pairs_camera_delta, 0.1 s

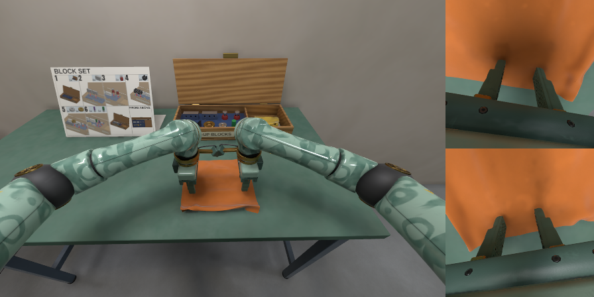R 72 113 552, -1 73 68, -4 -68 73, 42. L -101 120 547, -1 74 68, 4 68 -74, 42. Base. Head 0 43. Camera 1342, 0 -73 -68

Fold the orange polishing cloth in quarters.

R: position x=+0 y=+2 z=+1 | L: position x=+0 y=+2 z=+1 | base forward=+0 left=+0 turn_left=+0.0 | head pan=+0.1 tilt=+0.0
